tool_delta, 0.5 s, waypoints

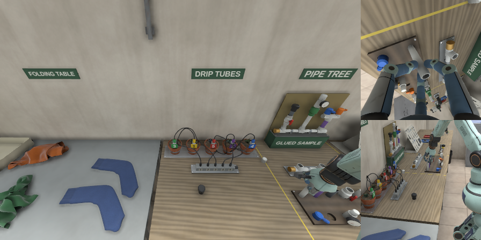R 623 618 338, 29 92 28, 65 -40 65, 19, tips 0 -15 146, 14 8 147, -18 10 147. Base. Camera 1550, 0 58 82, 100 0 0

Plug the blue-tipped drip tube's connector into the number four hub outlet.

R500500501500500500539t500477501i519511500m485509499 B500500500
